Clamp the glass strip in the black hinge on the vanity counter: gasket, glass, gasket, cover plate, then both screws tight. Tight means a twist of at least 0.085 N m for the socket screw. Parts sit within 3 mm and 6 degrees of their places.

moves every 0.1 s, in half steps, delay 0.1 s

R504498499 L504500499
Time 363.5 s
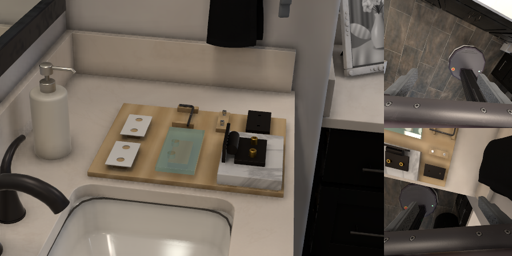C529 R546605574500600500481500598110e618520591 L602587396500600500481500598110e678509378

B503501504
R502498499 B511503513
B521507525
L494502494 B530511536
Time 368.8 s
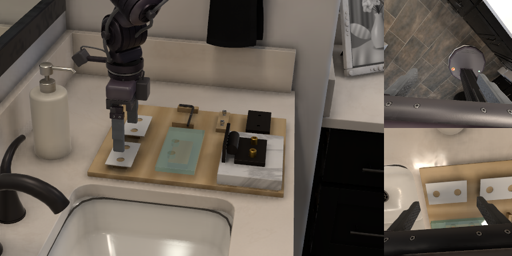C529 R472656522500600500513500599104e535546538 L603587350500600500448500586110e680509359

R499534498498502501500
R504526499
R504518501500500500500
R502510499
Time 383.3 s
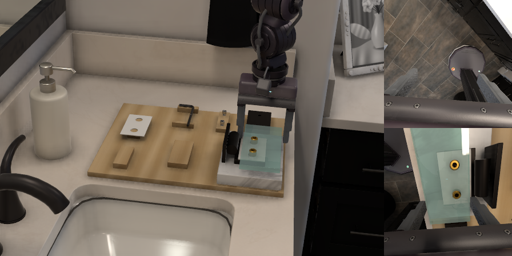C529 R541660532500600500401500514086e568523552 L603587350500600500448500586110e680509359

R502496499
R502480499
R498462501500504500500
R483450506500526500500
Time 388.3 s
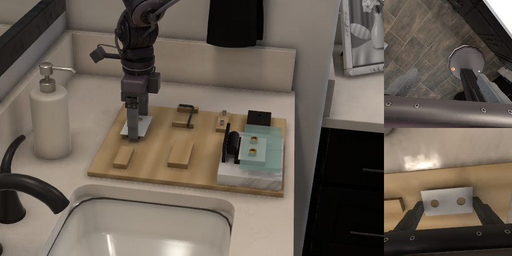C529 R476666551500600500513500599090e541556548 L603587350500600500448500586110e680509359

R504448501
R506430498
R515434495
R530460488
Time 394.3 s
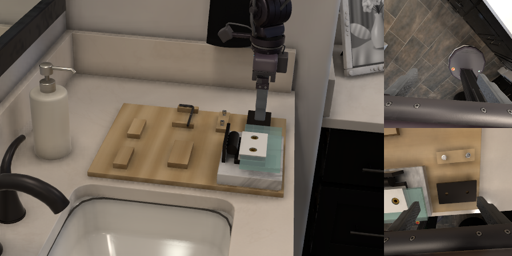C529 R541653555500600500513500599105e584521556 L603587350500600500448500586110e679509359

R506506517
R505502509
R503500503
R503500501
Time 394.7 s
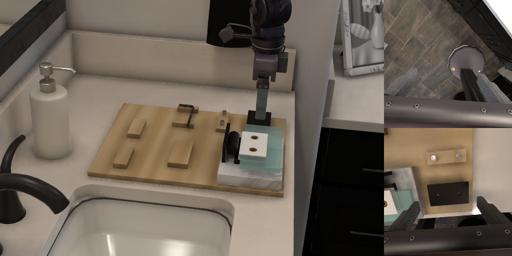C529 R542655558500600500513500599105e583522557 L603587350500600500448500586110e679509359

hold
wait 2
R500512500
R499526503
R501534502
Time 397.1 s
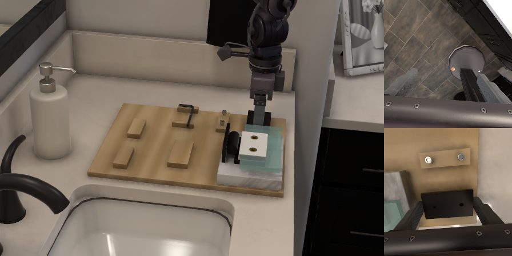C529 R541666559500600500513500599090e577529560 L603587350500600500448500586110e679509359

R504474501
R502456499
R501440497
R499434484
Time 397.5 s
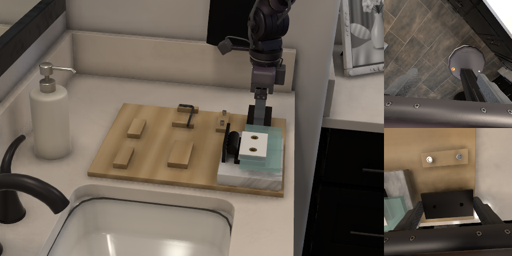C529 R541661559500600500513500599090e580526559 L603587350500600500449500586110e679509359

R488440458
R480458433e500484487
R473482416e479504499
R471498409e467522509
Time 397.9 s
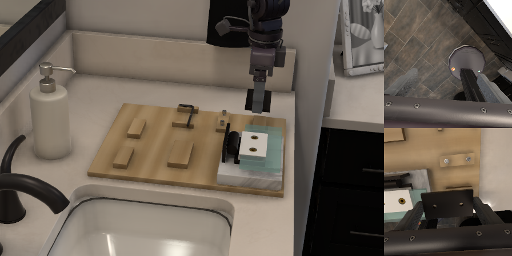C529 R539649550500600500513500599090e585519555 L603587350500600500448500586110e679509359

R471502409e460530513
R474502420e458532512
R481500435
R488500449
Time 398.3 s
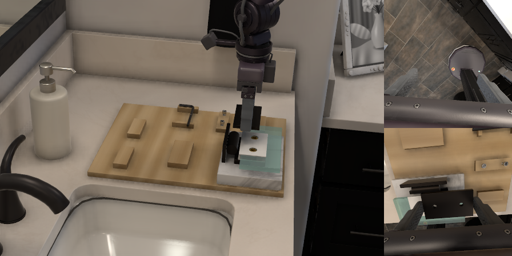C529 R531649531500600500513500599090e576525557 L603587350500600500448500586110e679509359

R493498466
R496498480
R499498490
R501498496
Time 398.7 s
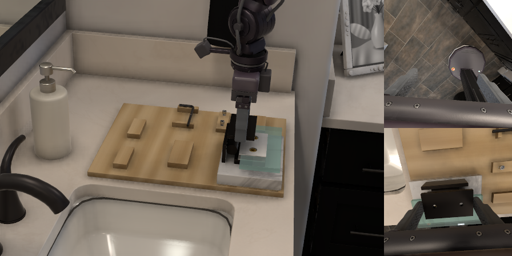C529 R529650523500600500513500599090e571529558 L603587350500600500448500586110e680509359

hold
R502496499
hold
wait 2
R522498497
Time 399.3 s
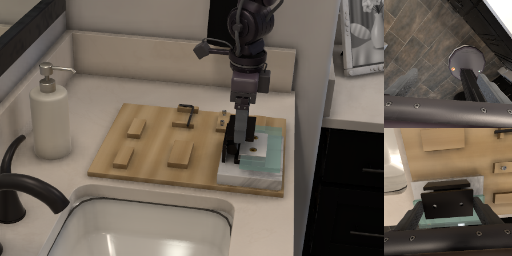C529 R529650522500600500513500599090e571529558 L603587350500600500448500586110e680509359

R538502494
R534514495
R523526499
R512526498
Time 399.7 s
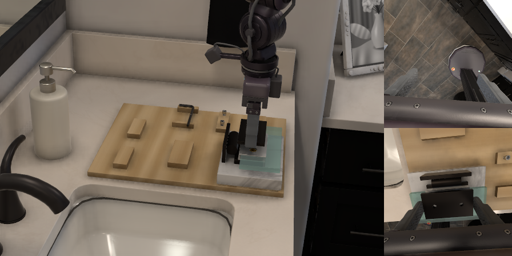C529 R535652521499600500513500599090e572529558 L603587350500600500448500586110e680509359

R504518499
R502510499
R503506501
hold
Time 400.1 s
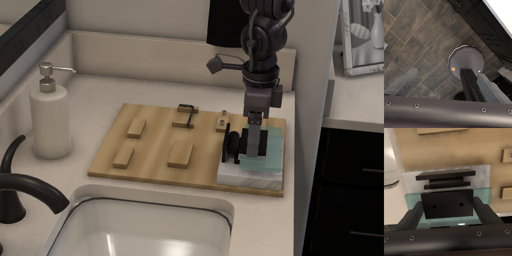C529 R535657521500600500513500599090e569532559 L603587350500600500448500586110e679509359

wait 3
R502498499
hold
hold
R502500499500500500510
hold
hold
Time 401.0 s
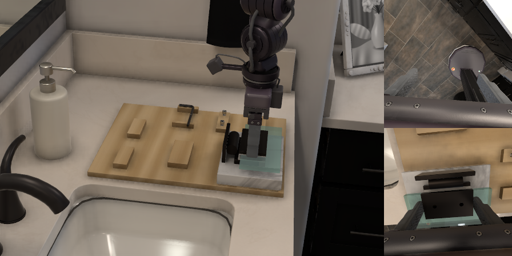C529 R535657521500600500513500599090e569532559 L603587350500600500448500586110e680509359

hold
hold
hold
R504488501
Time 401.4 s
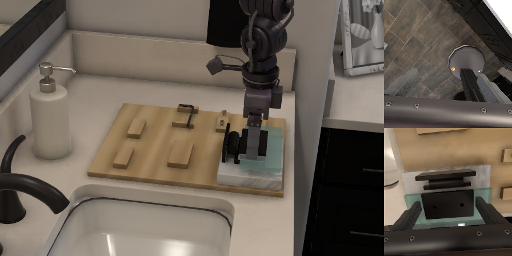C529 R535657521500600500513500599100e569532559 L603587350500600500448500586110e679509359

R504472501500498500500
R503464501500480500500
R502466499500450500500
R500474506500424500500
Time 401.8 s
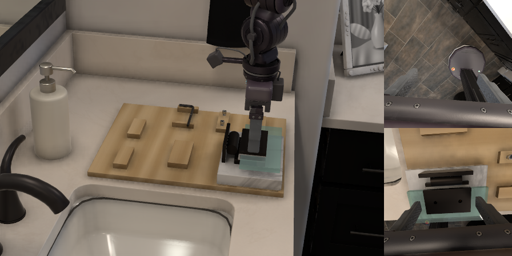C529 R535652522500600500507500600100e572528558 L603587350500600500448500586110e680509359

R495484518500410500500
R490492528500404500500
R490496535500402500500
R488498535500400500500
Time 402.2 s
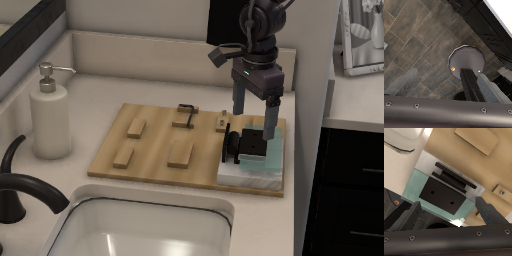C529 R534648525500600500445500583100e574523555 L603587350500600500448500586110e679509359

R488500535500400500500e489480480
R488502535500402500500e486480477
R488500535500402500500
R489500537500402500500
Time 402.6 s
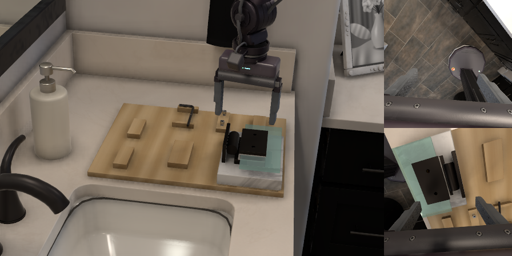C529 R531649533501600500402501522100e572519551 L603587350500600500448500586110e679509359

R489500537499402503500
R488500535499402503500
R488502535500402500500
R488506535500402500500
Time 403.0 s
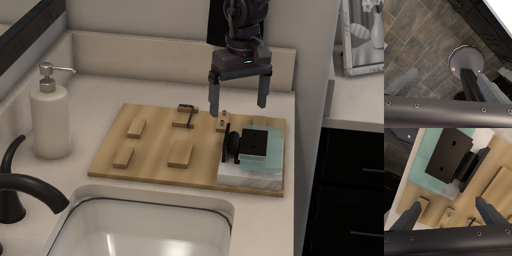C529 R528649541500600499414500448100e570516547 L603587350500600500449500586110e680509359

R488508535501400502500e467496477
R488508535501402502500
R490506535500402500500
R491506532500408500500
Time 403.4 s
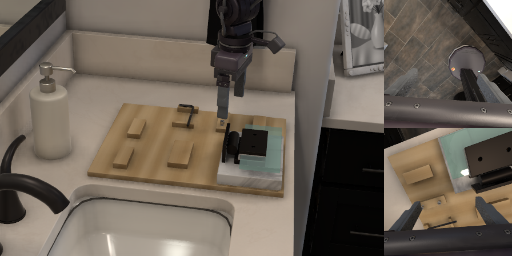C529 R524651549501600500474500404100e563515543 L603587350500600500448500586110e680509359

R492506528501420502500
R493510519501442502500
R497516511500468500500
R501516504500486500500
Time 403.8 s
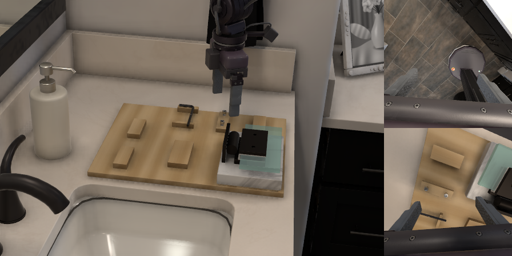C529 R522653555500600500533500405100e557516540 L603587350500600500448500586110e680509359

R502512499
R502506499
hold
hold
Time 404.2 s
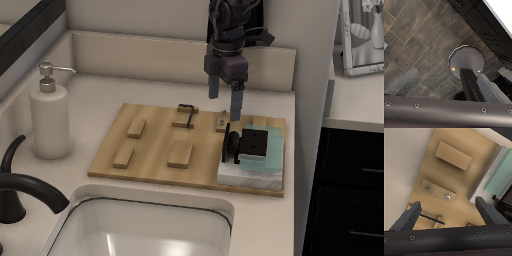C529 R522656556501600500539500408100e556519541 L603587350500600500448500586110e680509359

hold
hold
R502514499500500500460
R499530498500500500460
R498534501501500502460
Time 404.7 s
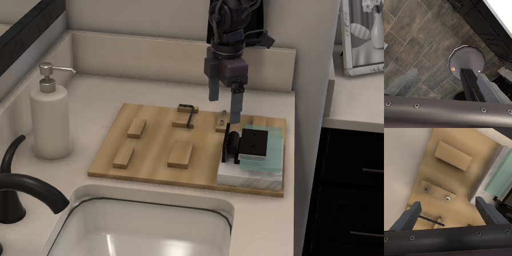C529 R522659556501600500538500408100e555520542 L603587350500600500448500586110e680509359

R500528500
R502518499500500500460
R501512504501500502460
R498512513505502503463
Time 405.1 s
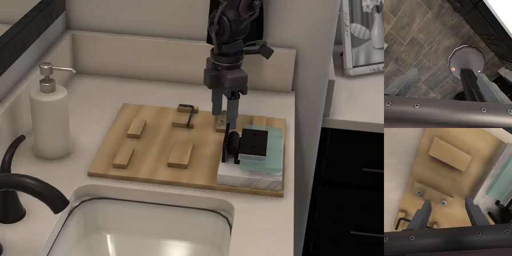C529 R522663554501600498539498408061e553524544 L604587349500600500448500586110e680509359

hold
hold
hold
hold
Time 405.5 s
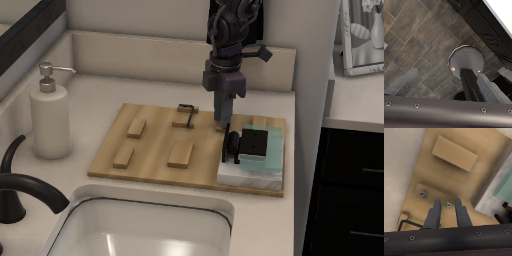C529 R521665556500600500538500408025e552526545 L603587351500600500449500586110e679509359

hold
R505494496500500500500
hold
hold
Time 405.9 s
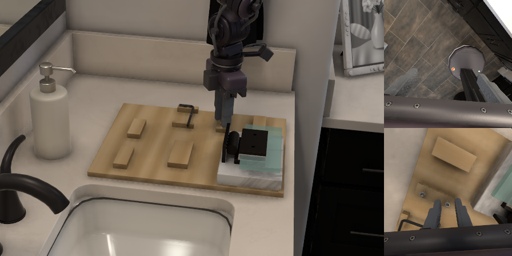C529 R521664556500600500538500408025e552526545 L603587350500600500448500586110e680509359

hold
hold
R502498499500500500476
hold
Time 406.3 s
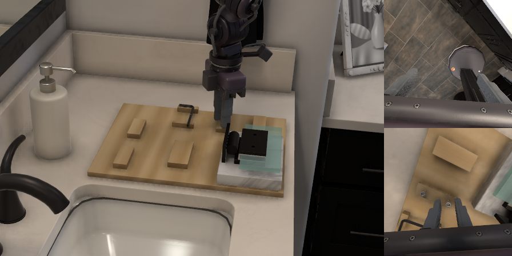C529 R521665556500600500538500408025e552526545 L603587350500600500448500586110e680509359

R502498499
R503496501
R503480501500496500500
R502462499500486500500
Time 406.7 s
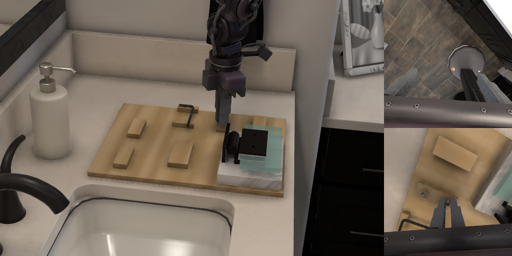C529 R521664556501600500538500408009e552526545 L603587350500600500448500586110e680509359

R504442499501460502500
R503430497501432502500
R510432484500414500500e523448459
R517444469499408498500e545460490
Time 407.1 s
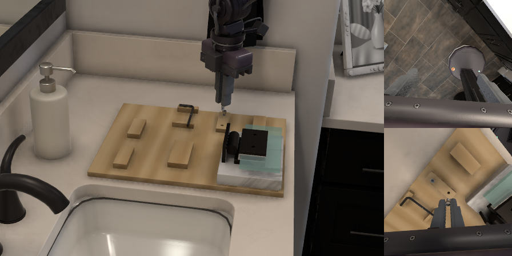C529 R521651556500600501571501429008e555516537 L603587350500600500448500586110e680509359

R530468448499404498500e559478521
R541492432500402500500e558496536
R545502425500404500500e550510545
R543504423500406500500e536514539
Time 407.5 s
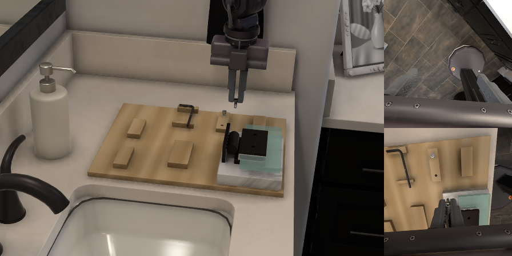C529 R528646543500600500600500495008e567510539 L603587350500600500449500586110e680509359

R536502430500416500500e513506513
R532502441499432498500
R522508464499456498500
R513514481500478500500
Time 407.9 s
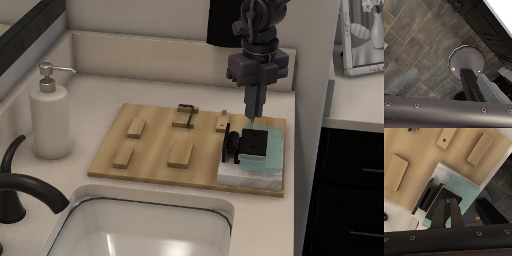C529 R535647529500600500586500551008e571511543 L603587350500600500448500586110e679509359

R506512494498492501500
R504508499498498501500
R503504501
hold
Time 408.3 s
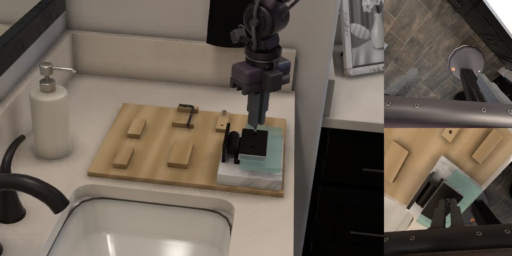C529 R536649527500600500582500557008e569513544 L603587350500600500448500586110e680509359

hold
hold
hold
hold
hold
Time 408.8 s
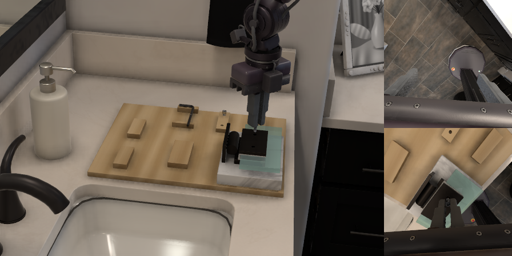C529 R536649527500600500582500557008e569513544 L603587350500600500448500586110e680509359

R504502499500496500500
R504508499500494500500
R502510499500492500500
R502510499500492500500
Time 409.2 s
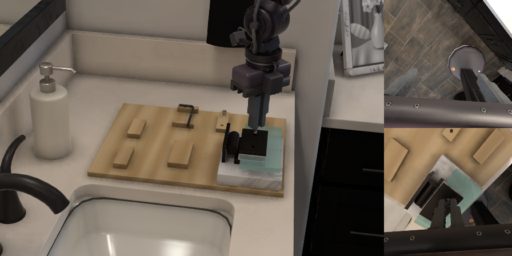C529 R536651527500600500581500559008e568514544 L603587350500600500448500586110e680509359

R502510499500494500500
R502510499501494502500
R503508501501492502500
R504506501500492500500
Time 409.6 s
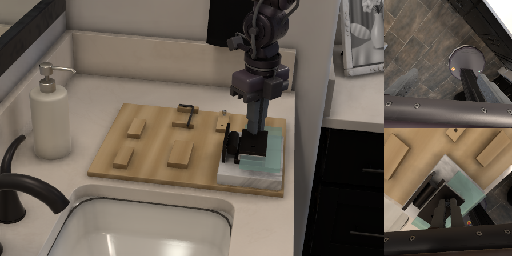C529 R536653527500600500577500564008e566515545 L603587350500600500448500586110e680509359

R504502499
R502498499500500500500
hold
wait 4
R502498499500528500500
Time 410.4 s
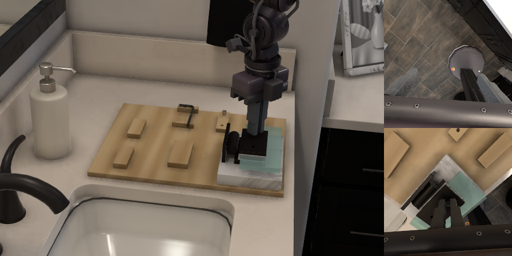C529 R536654527500600500576500565008e565516545 L603587350500600500449500586110e680509359

R502498499500560500500
R502498499500588500500
R502498499500606500500
R502500499500614500500
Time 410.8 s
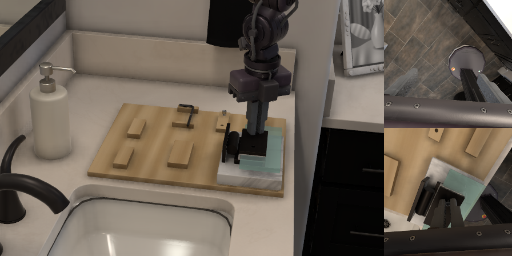C529 R536654527500600500596500529008e566517547 L603587350500600500448500586110e680509359

R502500499500616500500
R502500499500616500500
R502500499500616500500
R503500501501616502500
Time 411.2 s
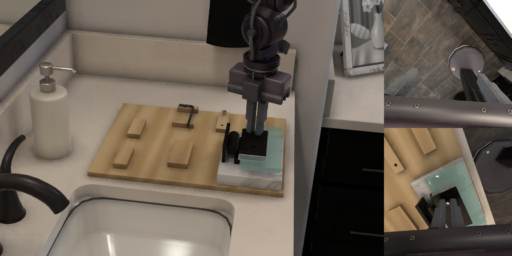C529 R536654527500600500583500444008e569521552 L603587350500600500448500586110e680509359

R503500501501616502500
R503500501500616500500
R504500501500616500500
R504500501500618500500
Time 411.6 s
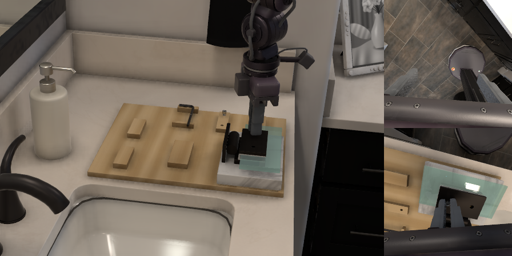C529 R536654527500600500508500400008e572524555 L603587350500600500448500586110e679509359

R504500501500616500500
R504500501500616500500
R504500499500616500500
R504500499500616500500
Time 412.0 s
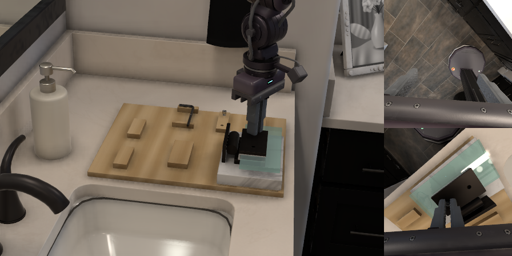C529 R536654527500600500427500432008e574527558 L603587350500600500448500586110e680509359

R504500499500616500500
R504500499500616500500
R504502499500616500500
R504502499500616500500
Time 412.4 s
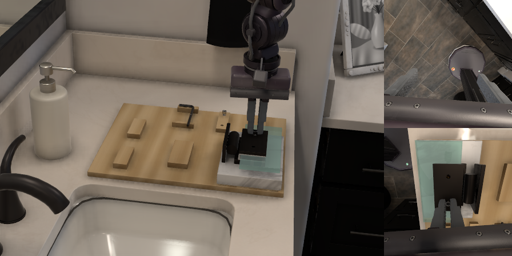C529 R536654527500600500401500514008e576530560 L603587350500600500448500586110e679509359

R504502499498616501500
R504502499498616501500
R504502499500616500500
R504502499499616498500
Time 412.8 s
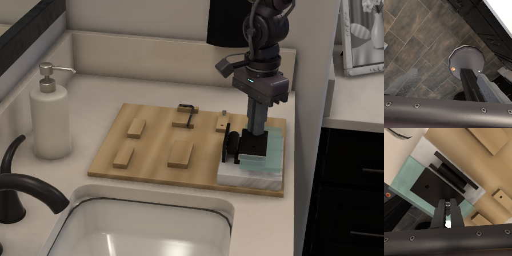C529 R536654527500600500450500586008e578533562 L603587350500600500448500586110e679509359

R504502499500612500500
R504502499500594500500e505518509
R504502499498572501500
R504502499498540501500
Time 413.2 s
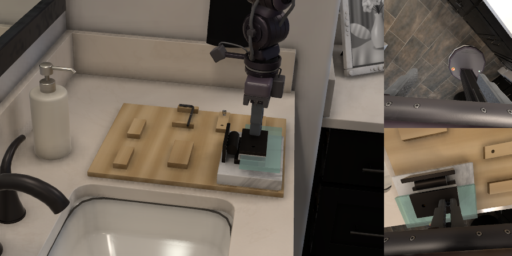C529 R536654527500600500529500596008e579536564 L603587350500600500448500586110e679509359

hold
R504502499500502500500
hold
hold
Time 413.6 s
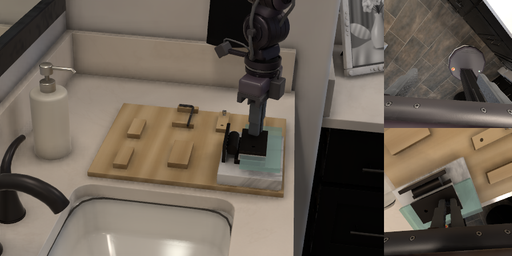C529 R536654527499600500546500589008e580536564 L603587350500600500448500586110e679509359

R502498499500500500500
hold
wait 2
R502500499500496500510
R504502499500490500500
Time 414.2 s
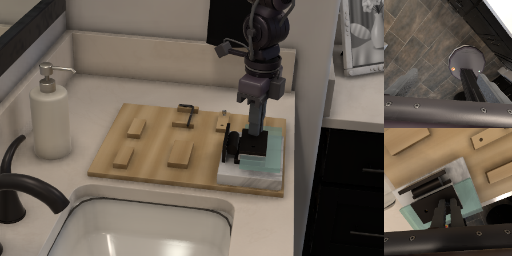C529 R536654527499600500546500589008e580537564 L603587350500600500448500586110e679509359

R504502499500474500500
R502502499499452498500
R501500502500422500500
R503498501500396500500
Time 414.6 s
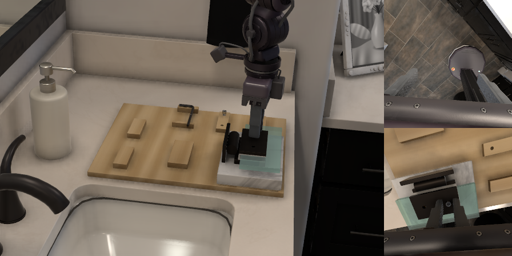C529 R536654527500600500519500598018e579536564 L603587350500600500448500586110e679509359

R504496499500386500500
R502498499500384500500
R502498499500384500500
R502498499500384500500
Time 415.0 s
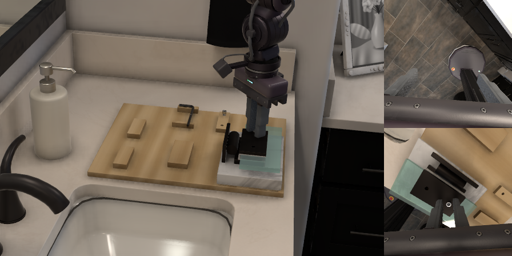C529 R536654527500600500437500578018e577533562 L603587350500600500448500586110e679509359

R503498501500384500500
R503500501500384500500e494492494
R502498499500384500500
R502498499498384501500
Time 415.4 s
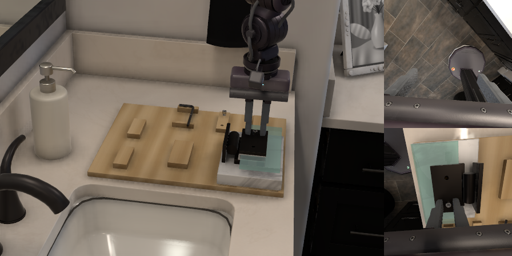C529 R536654527501600500400501499018e576530560 L603587350500600500449500586110e679509360

R503498501498384501500
R503498501501384502500
R502498499501384502500
R502498499500384500500
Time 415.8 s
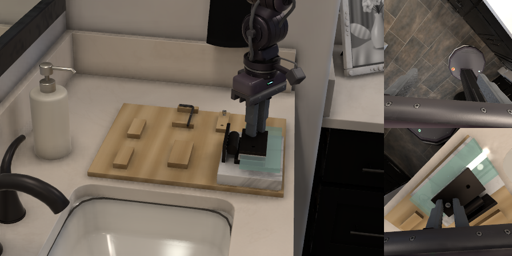C529 R536654527500600500438500422018e574527558 L603587350500600500448500586110e680509360

R502498499500384500500
R503500501500384500500
R502500499500384500500
R502498499500384500500
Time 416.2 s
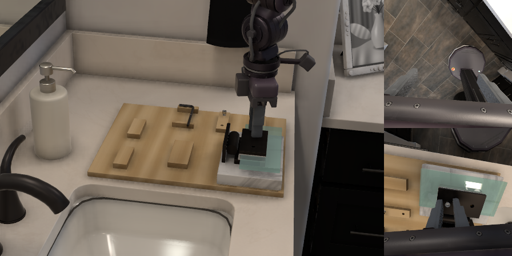C529 R536654527500600500522500403018e571524555 L603587350500600500448500586110e679509360

R503498501500382500500
R502498499498384501500
R502498499498384501500
R503498501500384500500
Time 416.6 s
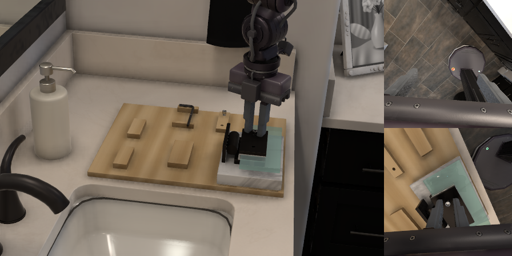C529 R536654527500600500590500457018e569520551 L603587350500600500448500586110e680509360

R504498501500384500500
R502498499500388500500
R502498499500410500500
R502498499500440500500e494498496
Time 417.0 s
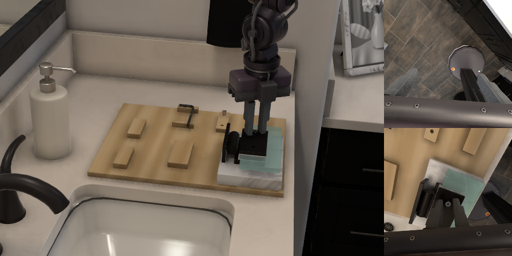C529 R536654527500600500592500540018e566517546 L603587350500600500448500586110e680509360

R503500501500470500500
R503500501
hold
R502498499500500500500
R502498499500500500482
